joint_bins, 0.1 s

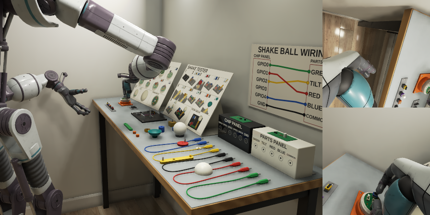R joints 52 53 -65 94 61 -26 6, 713 -222 48, 17 19 -97, 81 53 25, 6, tips 24 40 133, 26 77 135, 9 54 93. L joints 21 18 -21 96 63 -75 99, 582 -17 33, -6 -99 -10, -24 -9 97, 119, tips 22 14 152, 30 -130 154, 6 -130 154. Torso joints 555. Base. Camera -1017 -940 424, 94 27 -23, 27 -96 0

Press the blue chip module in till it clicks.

128 127 128 127 129 129 127 13 128 128 128 128 128 128 128 128 128 128 128 128 128 128 128 128 255 128 128 128 128 128 128 128 128 128 128 128 128 128
